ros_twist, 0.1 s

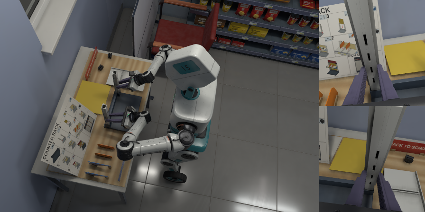R 516 -125 168, 75 1 -67, 1 -100 0, 26. L 514 115 161, 88 2 -47, 1 -100 -1, 26. Base. Camera 176 748 1792, 3 -43 -90, -98 -20 7

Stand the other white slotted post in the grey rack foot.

right_twist: {linear: {x: 0.001, y: -0.002, z: -0.027}, angular: {x: 0.00, y: 0.00, z: 0.00}}
right_gripper: {position: 0.000}
left_twist: {linear: {x: 0.004, y: -0.001, z: -0.025}, angular: {x: 0.00, y: 0.00, z: 0.00}}
left_gripper: {position: 0.000}
cmd_vel: {linear: {x: 0.000, y: 0.000}, angular: {z: 0.00}}
